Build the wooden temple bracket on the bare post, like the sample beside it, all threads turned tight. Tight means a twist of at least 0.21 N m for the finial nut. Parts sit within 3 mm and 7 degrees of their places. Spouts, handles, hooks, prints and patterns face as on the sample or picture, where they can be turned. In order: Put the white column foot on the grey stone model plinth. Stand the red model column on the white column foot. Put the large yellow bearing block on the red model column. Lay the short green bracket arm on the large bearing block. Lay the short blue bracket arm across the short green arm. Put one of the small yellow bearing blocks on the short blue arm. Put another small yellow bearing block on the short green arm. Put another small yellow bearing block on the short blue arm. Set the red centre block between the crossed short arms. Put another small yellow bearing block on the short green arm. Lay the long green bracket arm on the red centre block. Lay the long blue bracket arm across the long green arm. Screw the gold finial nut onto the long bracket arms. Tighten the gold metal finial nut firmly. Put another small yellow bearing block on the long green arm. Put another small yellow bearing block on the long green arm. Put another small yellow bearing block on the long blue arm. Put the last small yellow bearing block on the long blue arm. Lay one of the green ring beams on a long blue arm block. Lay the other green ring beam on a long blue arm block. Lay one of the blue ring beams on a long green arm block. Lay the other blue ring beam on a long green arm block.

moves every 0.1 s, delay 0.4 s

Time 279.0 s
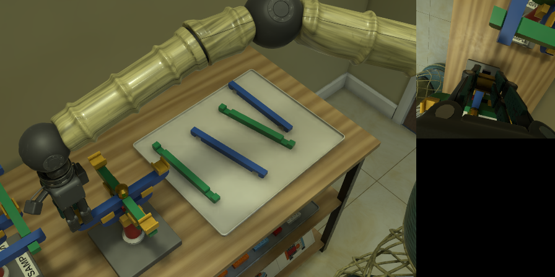C551 R432724382501600500436501577032e533640441

R500507500
hold
hold
R500502500
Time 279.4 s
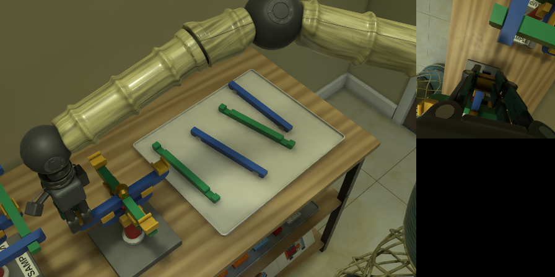C551 R432725381501600500436501577032e533641441

R500500500500500500510e500501502
R500500500500500500507e500502502
Re500501501
hold
hold
